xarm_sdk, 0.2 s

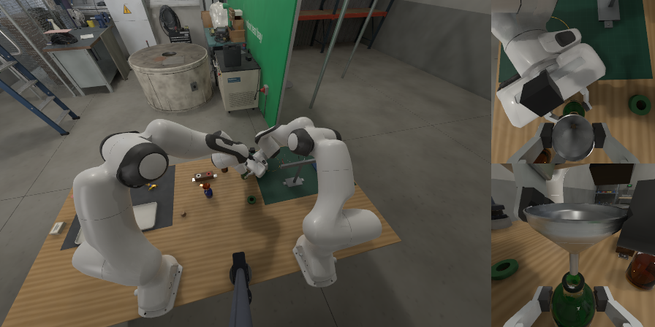R 542 -89 907, -58 80 -16, 81 59 0, 47. L 542 -87 993, 4 -49 -87, -100 -7 0, 43. Camera -84 -10 1758, 63 -9 -77, -14 -99 0
right.set_servo_cartesian([542.0, -89.2, 906.8, 179.1, -81.0, 126.8])
right.set_gripper_position(501)
left.set_servo_cartesian([541.9, -87.2, 993.3, -179.8, -29.2, -86.3])
left.set_gripper_position(457)

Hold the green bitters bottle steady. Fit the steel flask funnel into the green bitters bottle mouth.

right.set_servo_cartesian([542.0, -89.1, 906.4, 179.9, -81.0, 126.0])
right.set_gripper_position(414)
left.set_servo_cartesian([542.1, -87.6, 993.5, -179.7, -29.3, -86.4])
left.set_gripper_position(353)
